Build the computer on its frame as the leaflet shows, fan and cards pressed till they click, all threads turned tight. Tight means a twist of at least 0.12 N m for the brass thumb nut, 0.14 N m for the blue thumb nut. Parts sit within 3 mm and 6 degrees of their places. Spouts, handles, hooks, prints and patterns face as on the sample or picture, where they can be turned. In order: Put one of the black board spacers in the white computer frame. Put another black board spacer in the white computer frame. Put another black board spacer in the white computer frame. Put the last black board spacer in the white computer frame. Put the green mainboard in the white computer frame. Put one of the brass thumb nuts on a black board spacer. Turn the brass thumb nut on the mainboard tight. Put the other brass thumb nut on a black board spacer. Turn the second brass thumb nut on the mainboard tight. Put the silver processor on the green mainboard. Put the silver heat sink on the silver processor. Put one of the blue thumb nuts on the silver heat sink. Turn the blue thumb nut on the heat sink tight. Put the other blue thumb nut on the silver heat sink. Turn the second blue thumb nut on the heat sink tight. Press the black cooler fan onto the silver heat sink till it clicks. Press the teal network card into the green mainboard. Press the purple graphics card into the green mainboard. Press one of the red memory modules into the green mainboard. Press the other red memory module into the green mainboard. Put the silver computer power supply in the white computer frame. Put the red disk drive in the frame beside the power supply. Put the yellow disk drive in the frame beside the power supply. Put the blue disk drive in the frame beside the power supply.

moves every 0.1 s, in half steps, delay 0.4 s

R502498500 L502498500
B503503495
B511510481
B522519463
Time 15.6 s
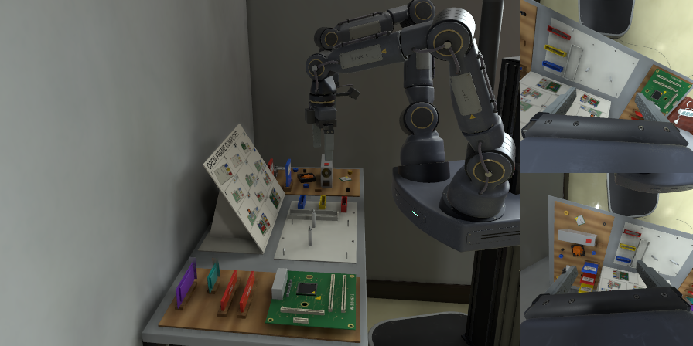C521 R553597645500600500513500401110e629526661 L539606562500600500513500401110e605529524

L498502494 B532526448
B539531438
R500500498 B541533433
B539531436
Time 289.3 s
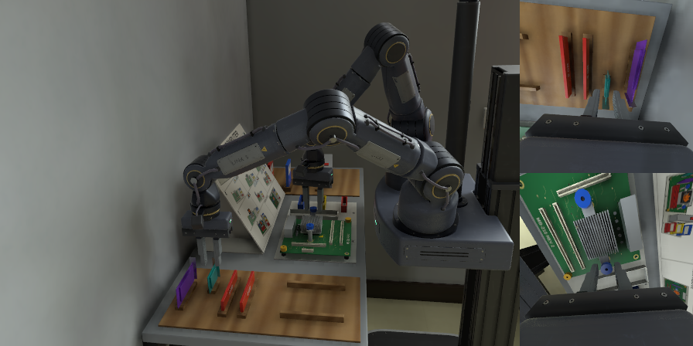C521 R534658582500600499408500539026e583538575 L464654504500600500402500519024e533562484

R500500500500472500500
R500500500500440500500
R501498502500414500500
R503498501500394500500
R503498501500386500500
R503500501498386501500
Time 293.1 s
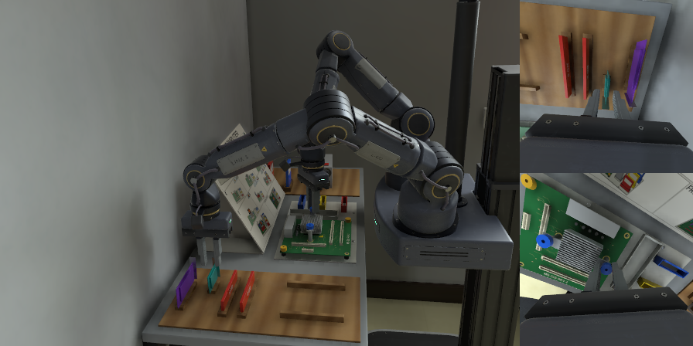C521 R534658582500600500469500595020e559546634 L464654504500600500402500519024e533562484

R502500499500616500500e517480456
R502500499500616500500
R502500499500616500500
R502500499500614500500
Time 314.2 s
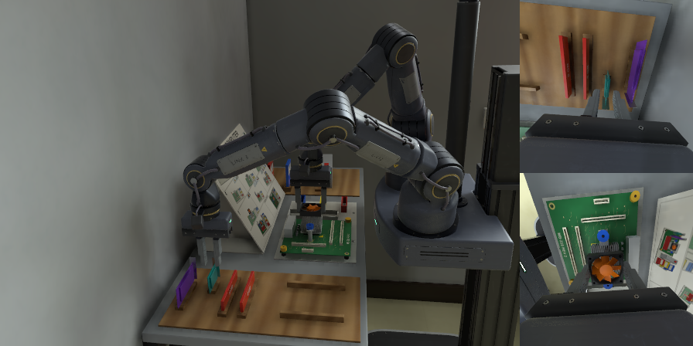C521 R531652568500600500402500519059e588539572 L464654504500600500402500519024e533562484

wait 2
R503506501
R503516501503500501500
R503522501
R503520501
R503520503
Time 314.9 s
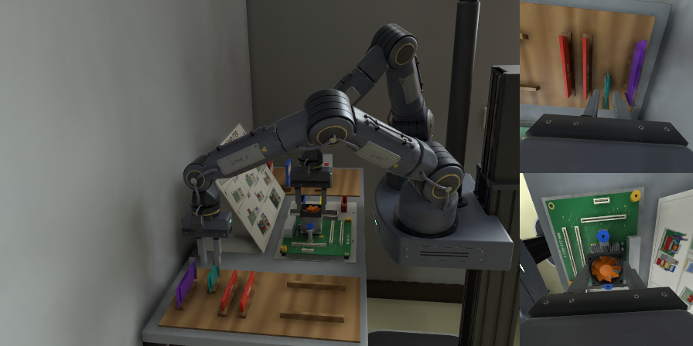C521 R531652568500600500402500519059e587539572 L464654504500600501402500519024e533562484

R503520501
R503520501
R503524501
R503528501
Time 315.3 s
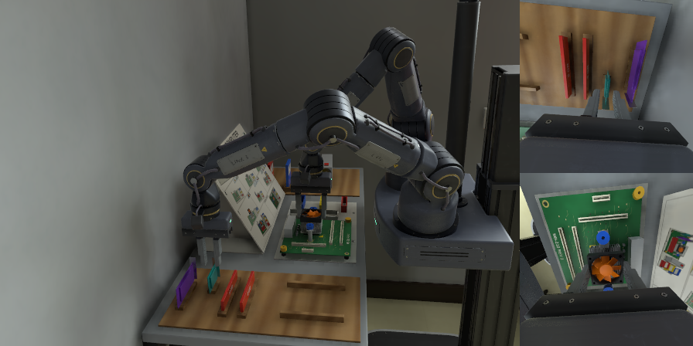C521 R531657568500600501402499519059e586541570 L464654504500600501402500519024e533562484

R503528501
hold
hold
hold
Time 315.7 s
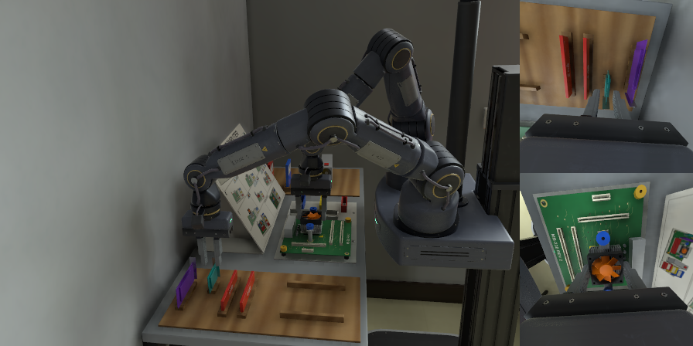C521 R531658568500600501402500519059e584542570 L464654504500600500402500519024e532562484

R503516503
R503506503
R503500501
R503496501
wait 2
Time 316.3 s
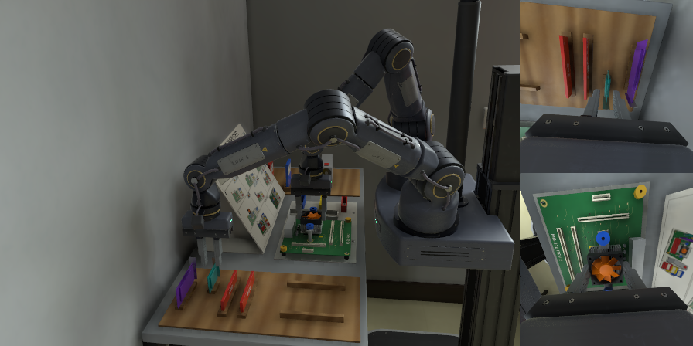C521 R531658568500600501402500519059e584542570 L464654504500600500402500519024e532562485

hold
hold
R503496501500500500511
R503498501
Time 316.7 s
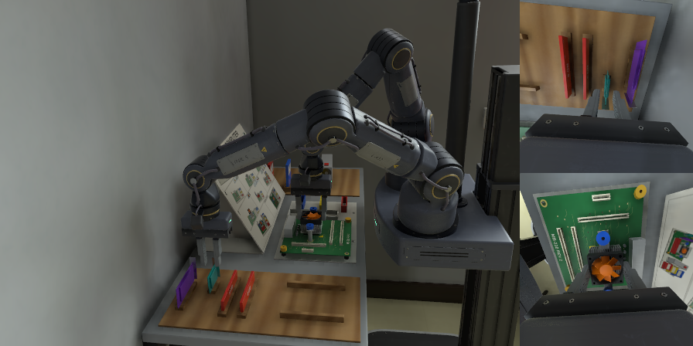C521 R531658568500600501402500519059e584542570 L464654504500600501402500519024e533562484

hold
hold
hold
hold
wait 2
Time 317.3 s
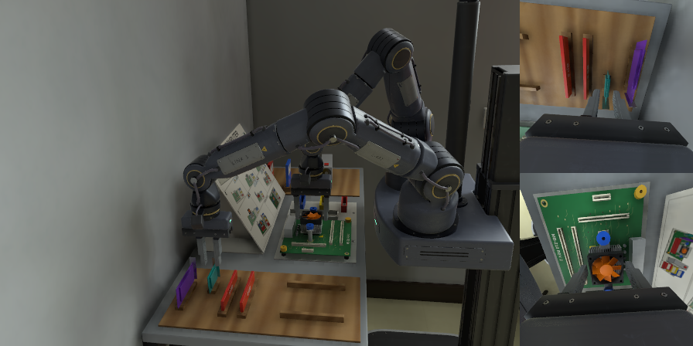C521 R531658568500600501402500519070e584541570 L464654504500600501402500519024e533562484

R503490501 L501508504
R503476503 L502518506
R502458506500496500500 L502532506
R504448511500492500486 L501540504498500501500
R506446525500482500500 L503538501
R513452538500470500500 L503528503
R516462554500456500500 L503518501500500500500
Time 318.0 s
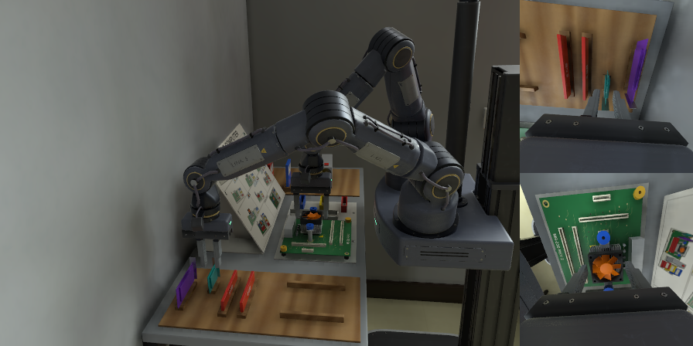C521 R531656568500600501402500519070e586540570 L464656505500600501402500519024e532563485

R519468570500444500500 L503510501500500500476
R520476578500436500500
R521482582502434499500 L503500501
R522486585502430499500
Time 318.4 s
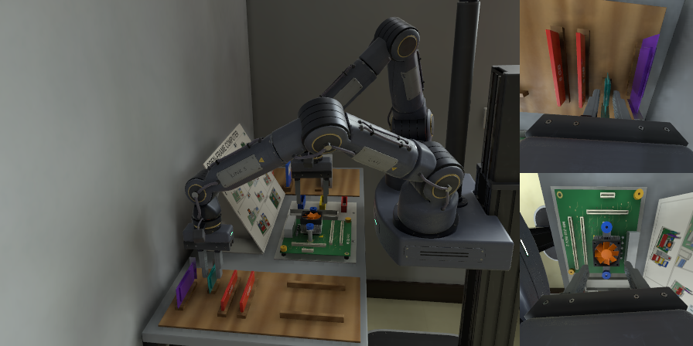C521 R532646572500600500400500507058e591534577 L464663505500600500402500519024e530566485

R521488582500432500500
R522488583500430500500
R522488583500432500500
R522488585502430499500
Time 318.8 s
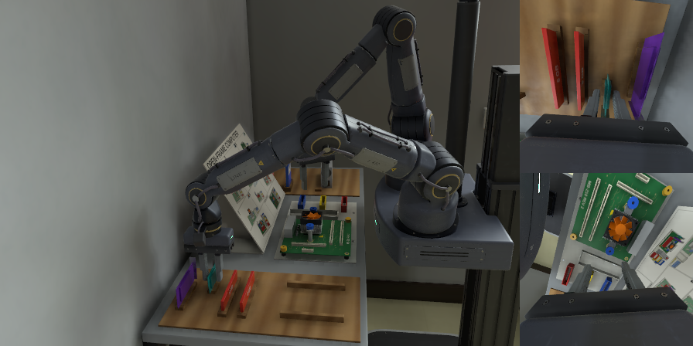C521 R536640588500600500407500463056e592527594 L464665505500600500402500519024e529567485

R521488582502432499500
R522486583502432499500
R522486585500432500500
R522488583500432500500
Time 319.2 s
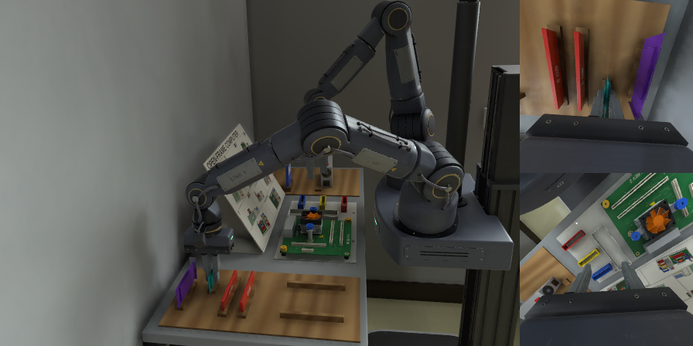C521 R540638605499600500436500423056e595523612 L464665505500600500402500519009e529567485

R522488583500430500500
R521488582502430499500
R521488582502432499500
R522488583502430499500
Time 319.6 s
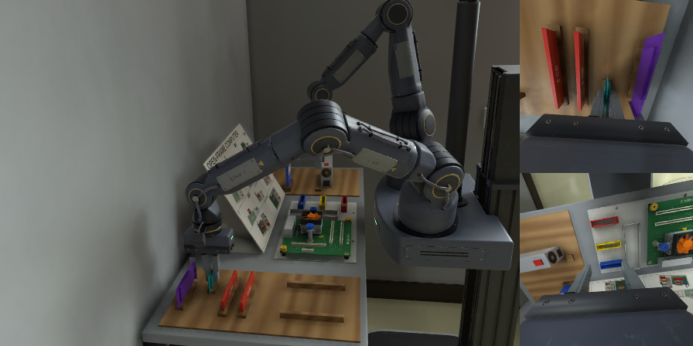C521 R544635622499600500479500402056e602523627 L464665505500600500402500519009e529567485

R521488582502432499500
R522486583502430499500
R521486582500430500500
R523490581500430500500
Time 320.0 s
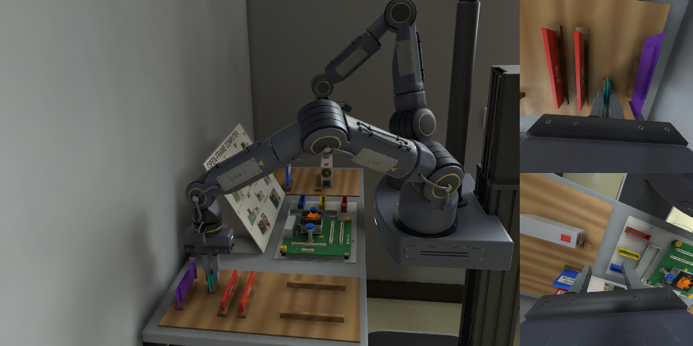C521 R548633639500600500529500404056e609524637 L464665505500600500402500519009e529567485

R523494581500432500500
R519502576502436499500
R516514566503444501500
R513526552503454501500
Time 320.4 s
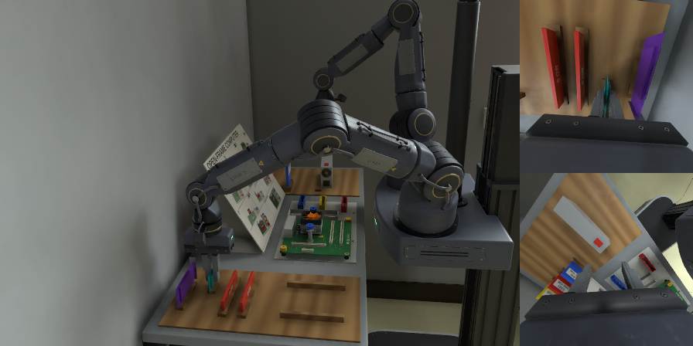C521 R553630656500600500571500430056e614525642 L464665505500600500402500519009e529567485

R513534538500466500500e454504496
R508544523500480500500
R504548511500490500500
R503546503
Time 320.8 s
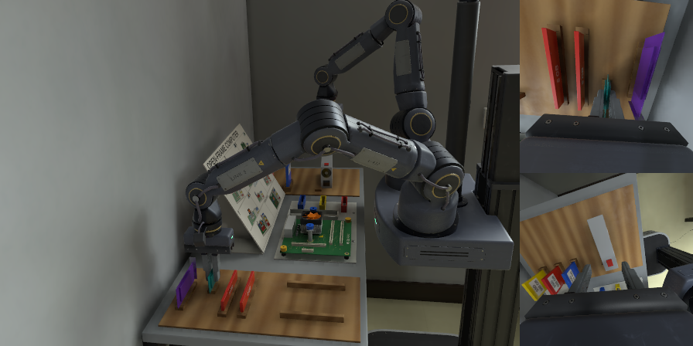C521 R556631672500600500595500467056e612526643 L464665505500600500402500519009e529567485

R502536499
R502522499
R502510499
hold
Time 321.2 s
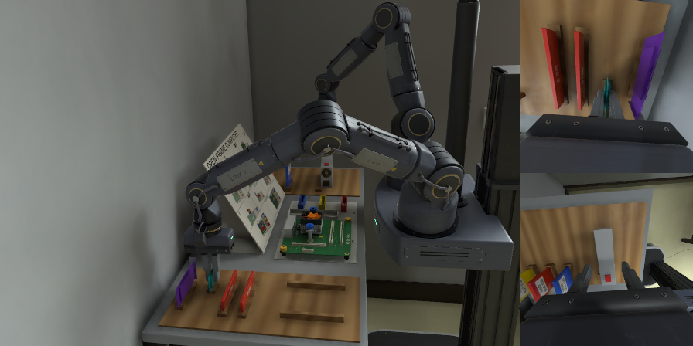C521 R558640678500600500599500484056e602527643 L464665505500600500402500519009e529567485

hold
hold
hold
hold
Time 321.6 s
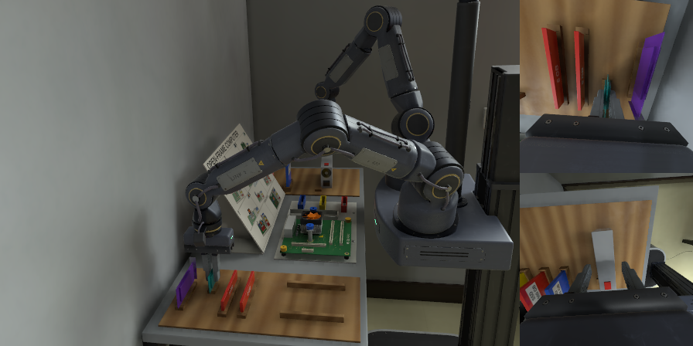C521 R558645678500600500599500484056e597528644 L464665505500600500402500519009e529567485

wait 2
L501488502
L501476502
R502500499 L503458503500498500500
L508448506500494500500
L520446508500486500500
L534452514500478500500
